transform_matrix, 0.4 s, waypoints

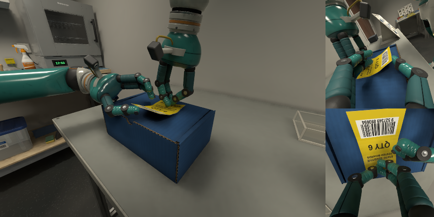R 369 291 955, 0 17 -98, -22 96 17, 0, tips 0 -2 143, 12 2 146, -12 3 145. L 294 307 972, 37 -93 -9, -84 -29 -46, 39, tips 0 33 145, 12 -24 147, -12 -23 147. Base. Head 51 24. Camera 165 72 1066, 57 71 -41, 78 -62 0
right matrix: -0.976 -0.217 -0.002 0.369 -0.214 0.961 0.174 0.291 -0.036 0.171 -0.985 0.955; gripper: 0.000; thumb: 0.000 -0.002 0.143; index: 0.012 0.002 0.146; middle: -0.012 0.003 0.145
left matrix: -0.398 -0.840 0.369 0.294 -0.242 -0.292 -0.925 0.307 0.885 -0.458 -0.087 0.972; gripper: 0.039; thumb: 0.000 0.033 0.145; index: 0.012 -0.024 0.147; middle: -0.012 -0.023 0.147
base: 0.000 0.000 0.000
head: 0.898 0.420

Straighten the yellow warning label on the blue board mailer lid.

right matrix: -0.976 -0.217 -0.002 0.369 -0.214 0.961 0.173 0.291 -0.036 0.169 -0.985 0.954; thumb: 0.000 0.010 0.137; index: 0.012 -0.009 0.140; middle: -0.012 -0.006 0.141
left matrix: -0.398 -0.840 0.369 0.290 -0.242 -0.292 -0.925 0.306 0.885 -0.458 -0.087 0.972; gripper: 0.033; thumb: 0.000 0.026 0.146; middle: -0.012 -0.024 0.147
